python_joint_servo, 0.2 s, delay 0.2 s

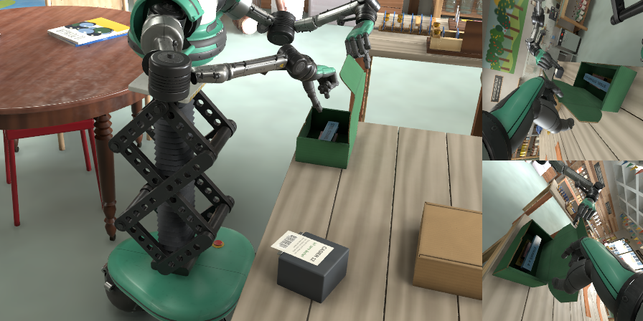R joints 80 71 -80 122 101 -37 -44, 453 -116 1003, 34 18 -92, 14 96 24, 31, tips 15 15 124, 15 79 125, 6 43 74, -10 40 66, -21 39 59. L joints 48 36 -21 89 98 -90 -92, 525 146 1025, 37 -39 -84, 45 87 -21, 35, tips 15 -12 124, 15 -81 125, 6 -43 74, -10 -40 66, -21 -39 60. Torso joints 278. Base. Camera 669 -1776 1710, -23 85 -48, 96 27 3
right.servo_j([1.402, 1.247, -1.402, 2.133, 1.769, -0.644, -0.771])
right.gripper.move(0.031)
right.move_thumb(0.015, 0.015, 0.124)
right.move_index(0.015, 0.079, 0.125)
right.move_middle(0.006, 0.043, 0.074)
right.move_ring(-0.010, 0.040, 0.066)
right.move_little(-0.021, 0.039, 0.059)
left.servo_j([0.841, 0.621, -0.365, 1.549, 1.717, -1.577, -1.609])
left.gripper.move(0.035)
left.move_thumb(0.015, -0.012, 0.124)
left.move_index(0.015, -0.081, 0.125)
left.move_middle(0.006, -0.043, 0.074)
left.move_ring(-0.010, -0.040, 0.066)
left.move_little(-0.021, -0.039, 0.060)
torso.move(0.278)
base.move(0.000, 0.000, 0.000)

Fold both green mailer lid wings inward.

right.servo_j([1.347, 1.177, -1.280, 1.898, 2.145, -0.861, -1.388])
right.gripper.move(0.034)
right.move_thumb(0.015, 0.012, 0.124)
right.move_index(0.015, 0.081, 0.125)
right.move_ring(-0.010, 0.040, 0.065)
right.move_little(-0.021, 0.040, 0.059)
left.servo_j([0.841, 0.621, -0.365, 1.548, 1.717, -1.578, -1.609])
left.move_middle(0.006, -0.043, 0.075)
left.move_ring(-0.010, -0.041, 0.066)
left.move_little(-0.021, -0.039, 0.059)
